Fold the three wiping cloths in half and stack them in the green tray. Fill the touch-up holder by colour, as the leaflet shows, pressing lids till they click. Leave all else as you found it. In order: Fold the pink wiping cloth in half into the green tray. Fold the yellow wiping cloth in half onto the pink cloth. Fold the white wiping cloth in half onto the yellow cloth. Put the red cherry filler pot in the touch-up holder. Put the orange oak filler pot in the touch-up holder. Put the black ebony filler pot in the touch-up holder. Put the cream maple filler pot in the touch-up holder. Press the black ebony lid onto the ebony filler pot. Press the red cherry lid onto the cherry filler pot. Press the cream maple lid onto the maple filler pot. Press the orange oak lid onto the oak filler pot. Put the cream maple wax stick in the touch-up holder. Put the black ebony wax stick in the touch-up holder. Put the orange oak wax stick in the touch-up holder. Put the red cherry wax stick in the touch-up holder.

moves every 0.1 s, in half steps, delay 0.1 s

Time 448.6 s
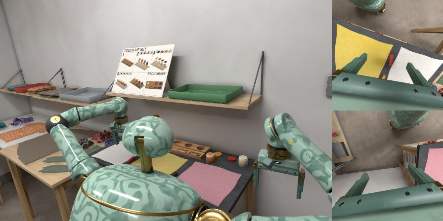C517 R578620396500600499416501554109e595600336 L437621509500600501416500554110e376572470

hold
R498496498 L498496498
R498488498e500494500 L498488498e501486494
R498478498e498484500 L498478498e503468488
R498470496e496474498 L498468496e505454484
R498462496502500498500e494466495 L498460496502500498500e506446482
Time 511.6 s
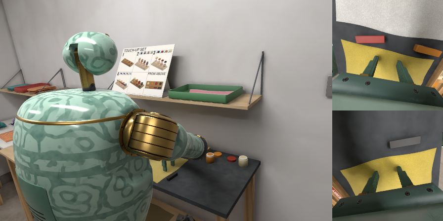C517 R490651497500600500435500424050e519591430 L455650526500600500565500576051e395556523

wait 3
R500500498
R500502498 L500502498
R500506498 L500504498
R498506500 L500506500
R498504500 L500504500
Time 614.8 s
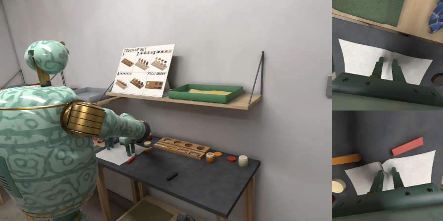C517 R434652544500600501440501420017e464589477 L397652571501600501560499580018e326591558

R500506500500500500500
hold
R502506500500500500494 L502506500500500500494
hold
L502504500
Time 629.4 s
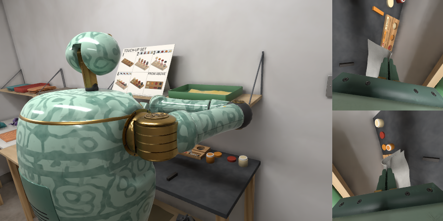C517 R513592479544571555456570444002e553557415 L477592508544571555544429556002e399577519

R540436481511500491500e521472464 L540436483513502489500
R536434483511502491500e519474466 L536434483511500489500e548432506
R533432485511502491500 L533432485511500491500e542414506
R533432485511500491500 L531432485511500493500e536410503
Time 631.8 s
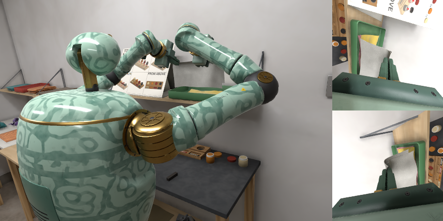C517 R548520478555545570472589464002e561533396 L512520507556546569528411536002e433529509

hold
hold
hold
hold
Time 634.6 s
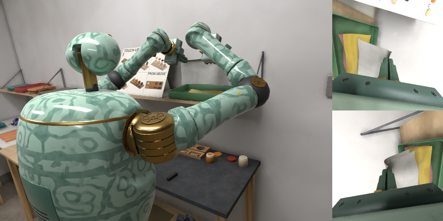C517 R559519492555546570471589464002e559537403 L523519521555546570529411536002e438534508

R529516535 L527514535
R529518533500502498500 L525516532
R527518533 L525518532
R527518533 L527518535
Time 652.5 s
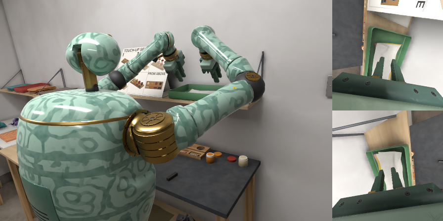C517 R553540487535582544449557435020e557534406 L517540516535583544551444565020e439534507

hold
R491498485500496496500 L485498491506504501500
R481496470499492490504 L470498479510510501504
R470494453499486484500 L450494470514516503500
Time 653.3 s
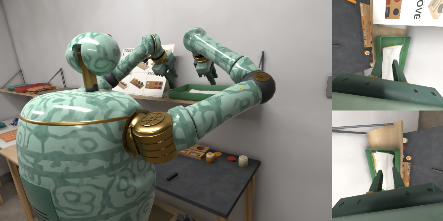C517 R546539476540577550467563430027e561533397 L505539509540577550561437548028e428532513

R483518460488474477503 L436520498519526516504
R489532465488474477500e512528479 L437532505519526518500e469512513
R495540469488474479504e514538481 L439540511519526518503e448538521
R500544474488474479500e512542481 L444546515517526518500e444544523
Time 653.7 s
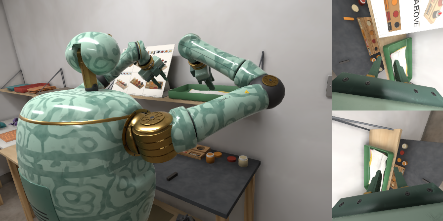C517 R543543467543573553493562422034e564536391 L491543508542573554574438525035e416533518

R502546480486474479503e510544483 L450548520517526518504e444540519
R503546484484474480500e507544487 L456546522516528520500e446542515
R503546486483474482504 L462546523514526521504e455552512
R505550486481474484500 L464552523512526523500
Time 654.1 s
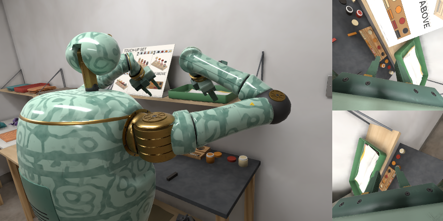C517 R543553463543571555517553417041e566546387 L481553512544571555584446502042e404543522

R507554487481476484503 L464554523510526523503
R505556488481474482500 L464556521510526523500
R505558490481474482504 L466558521512526521504
R507560491481474484500e497556486 L468560519512526521500
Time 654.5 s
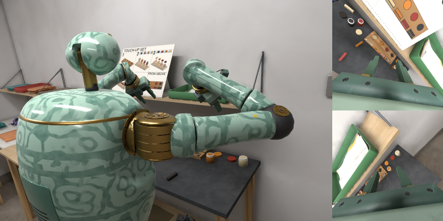C517 R544564460542573554539539417048e567556384 L473564517543574552590462481049e395556523

R507562489481474484503e493560485 L468562519512526521503
R507564491481474484500 L468564519512526521500
R507564491481476484500 L470564519512526521500e460566478
R507568493483480488500 L470568519508522519500e460564474
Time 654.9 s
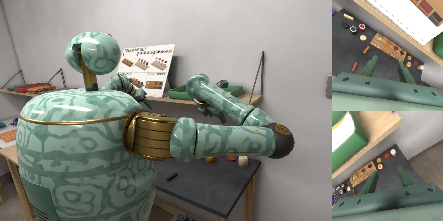C517 R546578458540576552559522422055e566568380 L467578521541576551589478460056e386570521

R509572493485482493504 L472572520503518516504e456556474
R508574495486484495500 L474574520501514514500e454548472
R508574495488486495500 L476572520501514512500e456540470
R508576495488486495500 L478574520501514512500e460536470
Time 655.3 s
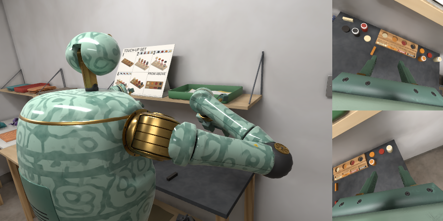C517 R547593457538579548571509430059e563579375 L461593526538579548584491447060e377582515

R508578497486486497503 L480576520501514514503
R512576501488490497500 L486576523501512510500
R514576505492492497500 L492576525501508506500
R517574512 L497574530
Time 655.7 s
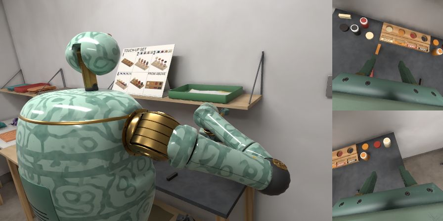C517 R549609457536582544577501436062e559588370 L457609530536582544579498439063e370589509

R522570518 L505570533
R530564529 L515564539500500500500
R535558537 L522558546
R540548544 L531548553
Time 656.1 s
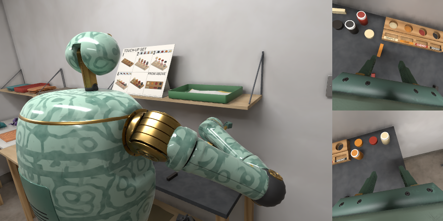C517 R554624461535583544578499438062e556594369 L458624538535583544578500438063e369594505

R544538550 L541538556
R547526556e490512545 L547524556e558520503
R545518558e490508549 L549516557
R536508547e494502542 L540508544
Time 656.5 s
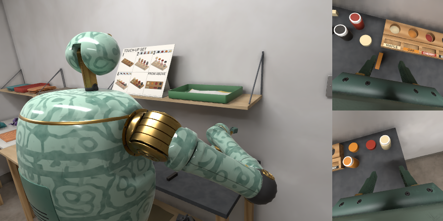C517 R563633472535583544578499438062e553597376 L466633550535583544578500438063e378598505

R523500532 L530500529
R511496515 L515496513
R504496504
L500498500502500500500
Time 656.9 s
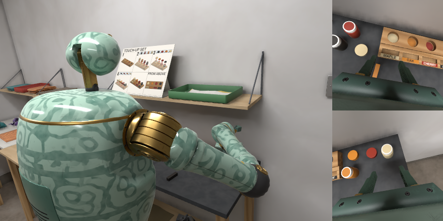C517 R569634479535582544578500438062e553597382 L472635557535583544578500438063e386599507

R500498500
R500498500
L500498498
hold
R500498500 L500498498
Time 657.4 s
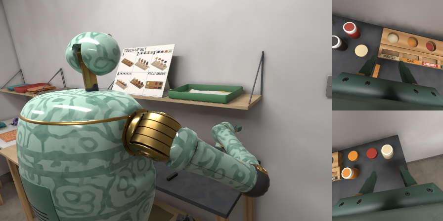C517 R569634479535582544578500438062e553597382 L472634557535583544578500438063e386599507

hold
R500498500
hold
R500498498
hold
B500503500
B500512500
L498498500 B500526500
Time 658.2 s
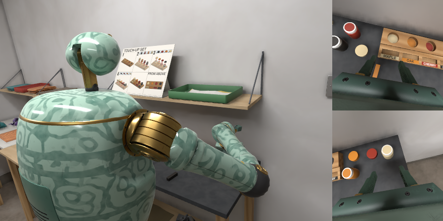C517 R569634480535582545578500438062e552597383 L472634557535583544578500438063e385599507

B500538500
B500545500
B500548500
B500546500
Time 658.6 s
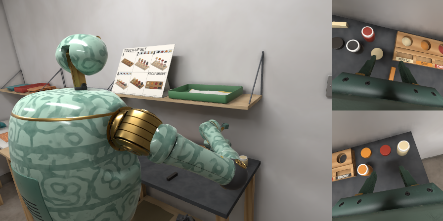C517 R555634490535582544578500438062e541597392 L458634567535583544578500438063e374599516

B500540500
B500530500
B500516501
hold
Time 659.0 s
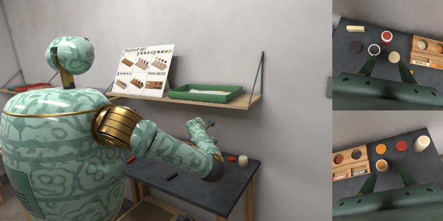C517 R543634500536582544578499438062e528597402 L446634577535583544578500438063e361599526

R504500496500500502500
hold
hold
hold
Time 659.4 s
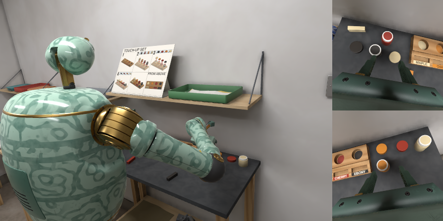C517 R543634500535583544578500438062e527597403 L446634577535583544578500438063e360599527

hold
hold
hold
R498498500 L498498500
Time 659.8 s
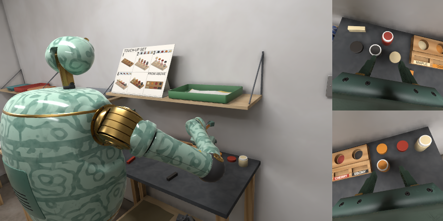C517 R543634500535583544578500438062e527597403 L446634577535583544578500438063e360599527

Re504508500 Le500508504
R500496500e508514503 Le499514508
Re510518503 L500498500e501518510
Re510518503 Le501518512
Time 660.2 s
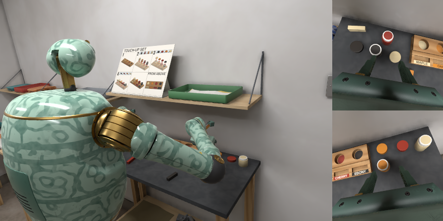C517 R543634500535583544578500438062e528598403 L446634577535583544578500438063e360601528

Re512520503 Le501520512
Re514524505 Le501524514
R500496500e515526507 L500498500e503526516
Re515528509 Le502528518
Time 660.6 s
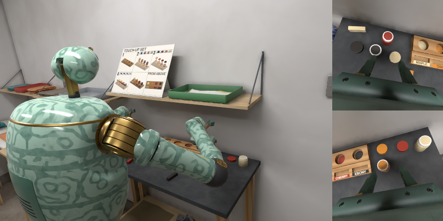C517 R543634500535583544578500438062e530602404 L446634576535582544578500438063e360605530

Re517528510 Le504528518
R500498500e517528510 Le504528520
Re517528512 Le506528521
Re517528512 Le506528521
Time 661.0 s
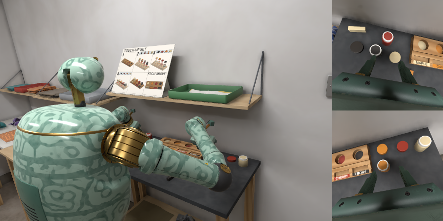C517 R543634500535583544578500438062e534608406 L446634577535582544578500438063e360611534

Re517528514 Le506526521
Re519526514 Le506524521
Re519524514 Le508524523
Re519524514 Le508524523
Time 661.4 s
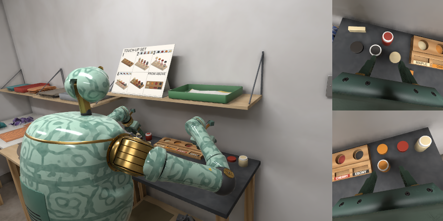C517 R543634500535583544579500438062e537614409 L446634576535582544578500438063e362617538

Re519524516 Le508524523
R498500502e519520516 L500500500e508522521
Re517516514 Le506518519
Re513514509 Le505514514
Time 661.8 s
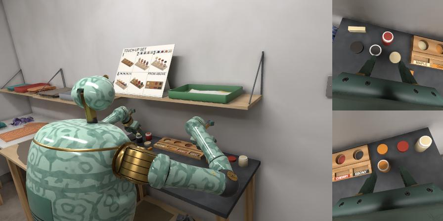C517 R543634500535583544578500438062e541619412 L446634577535582544578500438063e363622543

Re509510507 Le505510512
L498500500
R500502500e506506503 L498502500e501506506
hold
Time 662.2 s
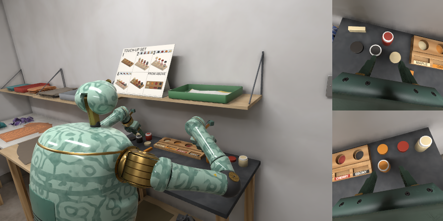C517 R543634500535583544578499438062e544621414 L446634577535582544578500438063e364624546

hold
hold
hold
hold
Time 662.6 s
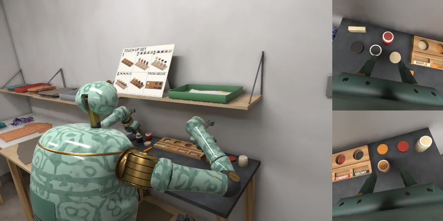C517 R543634500535583544578500438062e544621414 L446634577535582544578500438063e364624546

L505502508
R498500504 L510500519
R495502508 L515500529
R495504512502500500500 L519502536
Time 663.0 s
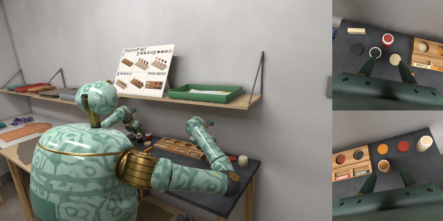C517 R543634501535583544578499438062e544622414 L447634579535583544578500438063e366624546

R497508512 L523504538
R499510512 L525506540
R501512512 L525508538
R503514514 L523512536
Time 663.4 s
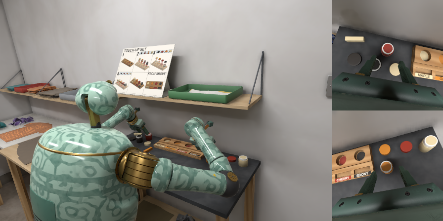C517 R543636503535582544578500438062e543623416 L452636588535583544578500438063e371625547

R507520515 L521518532
R507526515 L522528528
R507532511 L518536524
R507534509 L513538517
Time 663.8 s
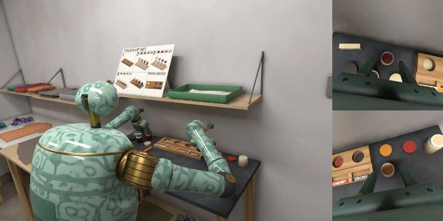C517 R544641507535582544578500438062e542625418 L457640595535583544578500438063e377626546

R505530507500500500500 L507532509
R502520504 L504522504
R500510500 L502510502
hold
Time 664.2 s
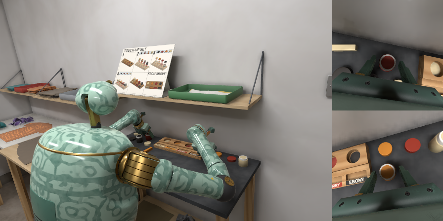C517 R545646508535583544578500438062e540628418 L459647597535583544578500438063e378628545

hold
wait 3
R498498500 L498500500
L496500500
R498500500
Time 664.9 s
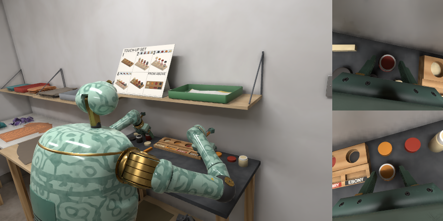C517 R545647508535583544578500438062e540629418 L459647597535583544578500438063e379629545

L498498500
hold
hold
R498494500500500500490 L500494498500500500490
R500488500500502500471 L500490498500502500471
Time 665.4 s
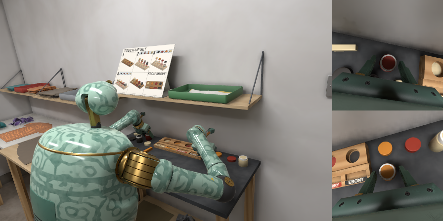C517 R545647508535583544578500438057e540629418 L458647597535583544578500438062e378629545

R500490500
R500496500500500500500 L498496500
hold
hold
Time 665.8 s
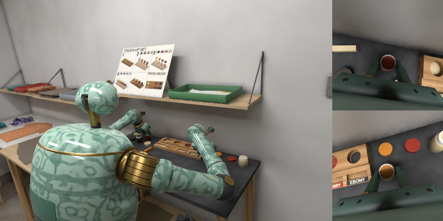C517 R545646508535583544578500438042e540628418 L458646597535583544578500437043e378628545

hold
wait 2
R498490498 L500484498
R498482498 L502470496e512494503
R500480500 L515458487
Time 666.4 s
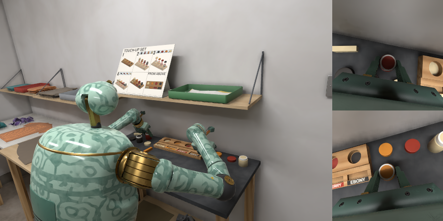C517 R545644508535583544578500438042e540628418 L458644597535583544578500437043e378628546

R500482500 L532458477
R500486498 L545468468
R498488498 L552482462
R498490500 L556492461
